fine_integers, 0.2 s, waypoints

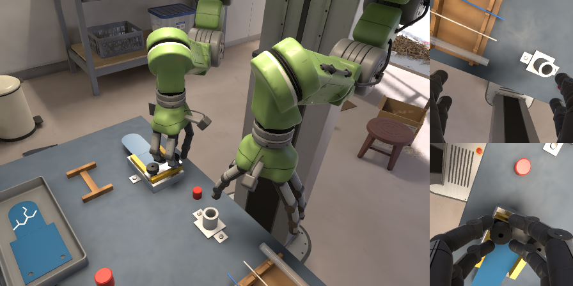R 338 -52 886, 0 0 -100, 96 29 0, 17, tips 18 -17 146, 18 16 146, -18 17 147, -18 -17 146. L 360 198 943, 0 0 -100, 23 -97 0, 126, tips 18 74 147, 18 -74 147, -18 -74 147, -18 74 147. Base. Camera 706 375 1377, -60 -50 -62, -67 74 5
33771,-5187,88591,18652,25276,32,1711,1832,-1663,14641,1842,1648,14638,-1842,1718,14654,-1842,-1682,14648,35962,19848,94293,31197,3626,-18,12610,1843,7400,14657,1842,-7407,14654,-1842,-7407,14654,-1842,7408,14653,0,0,0

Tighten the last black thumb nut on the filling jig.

33742,-5244,88594,11312,29319,39,1523,1874,-1581,14655,1842,1583,14652,-1842,1595,14627,-1842,-1647,14641,35978,19817,94301,31203,3626,-20,12610,1843,7401,14657,1842,-7408,14654,-1842,-7407,14654,-1842,7408,14653,-2,-2,0
